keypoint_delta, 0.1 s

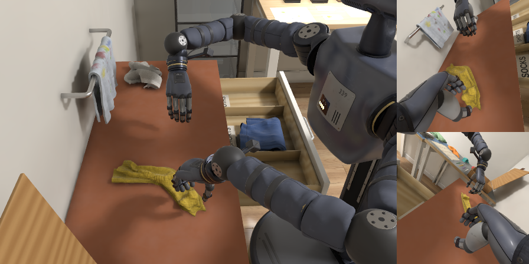R -40 708 953, 1 99 -14, 12 -15 -98, 36, tips 15 21 124, 21 72 125, 4 72 125, -12 73 121, -28 75 109. L 0 733 660, -3 100 4, 67 5 -74, 41, tips 15 -19 124, 21 -74 126, 4 -75 125, -12 -75 121, -28 -77 109. Base. Camera 1550, 0 63 77, 100 0 0

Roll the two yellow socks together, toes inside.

R500500500500500500500500500t500500500i500500500m500501500r500499500l500500500 L499505500496500503503501497t500496500i500505500m500503501r500504500l500503500
